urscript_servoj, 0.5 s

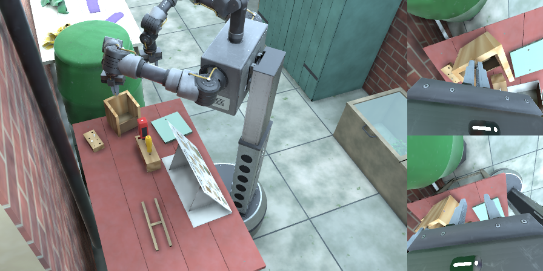R joints 108 4 -120 96 -59 15 -129, 508 -54 236, 0 0 -100, -75 -66 0, 40. L joints 100 12 -120 77 -65 16 -99, 603 155 207, 0 0 -100, -96 -27 -1, 6. Torso joints 837. Base. Camera -359 1340 1576, 24 -61 -75, -91 -41 4
servoj([1.8868, 0.0617, -2.0946, 1.6827, -1.0381, 0.2634, -2.2600]) # right
rq_move(163) # right
servoj([1.7538, 0.2120, -2.0938, 1.3380, -1.1367, 0.2769, -1.7250]) # left
rq_move(241) # left
set_torso([0.837])
set_base([0.000, 0.000, 0.0000])

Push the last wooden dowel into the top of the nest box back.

servoj([1.8857, 0.0606, -2.0951, 1.6812, -1.0379, 0.2633, -2.2604]) # right
servoj([1.7439, 0.1931, -2.1011, 1.2997, -1.1351, 0.2910, -1.7403]) # left
rq_move(255) # left
set_base([0.000, 0.000, 0.0001])
